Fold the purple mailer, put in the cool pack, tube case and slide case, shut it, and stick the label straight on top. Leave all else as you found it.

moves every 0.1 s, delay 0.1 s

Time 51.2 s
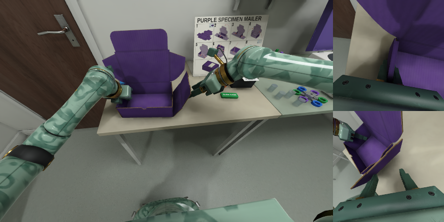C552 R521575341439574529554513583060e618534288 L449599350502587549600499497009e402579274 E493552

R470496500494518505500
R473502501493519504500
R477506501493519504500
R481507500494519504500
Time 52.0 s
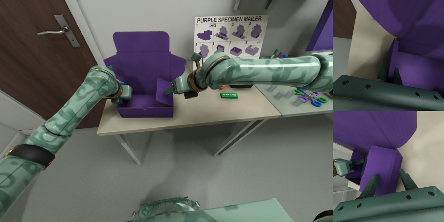C552 R504578342451574546586532540059e602533301 L448599350500587549600501498009e403579274 E493552

R494513504496518494500
R497515505497517491500
R500515505497515488500
R503515506497513485500e465486513
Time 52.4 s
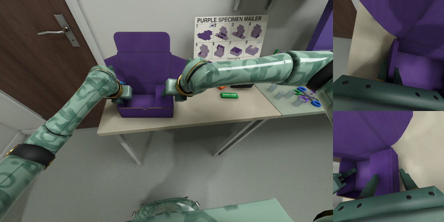C552 R502584343470580551595526515060e591532307 L449599350500587549600501498009e403579274 E493552

R507515507497511484500
R510516509497509484500
R508519510498506487500
R504522509499503492500
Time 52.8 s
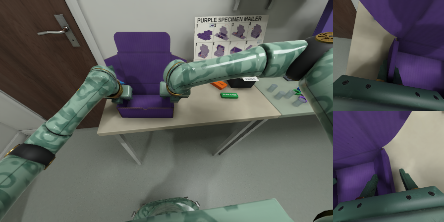C552 R504590347496586550600505500060e578527312 L449599350500587548600501498009e403579274 E493552

R502516505
hold
hold
hold
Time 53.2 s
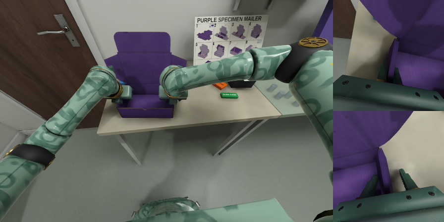C552 R505596349501587550600500499060e574530313 L449599350500587549600501498009e403579274 E493552

R500500500500500499460
R500500500500500499460
R502500501500501499460
R504501501500501499490
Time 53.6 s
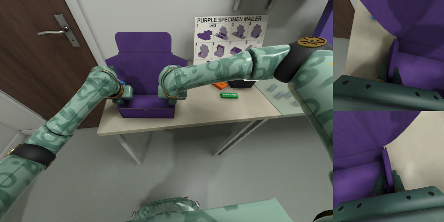C552 R504595349500587550600500499022e573529313 L450599350501587549600501498009e403579274 E493552

R504501501500501499490
R503501500500500499492
R502501500500500498492
hold
